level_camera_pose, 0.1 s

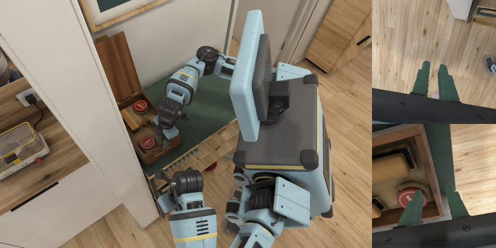R -100 960 512, -20 97 -16, 60 -1 -80, 38. L -61 878 214, -32 94 -10, 76 32 56, 16. Base. Camera 1918, 0 85 53, 100 0 0
R475740378480597484560499420038 L485719304468594490576532556016 B500500500

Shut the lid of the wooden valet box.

R475745378479597485560500420038
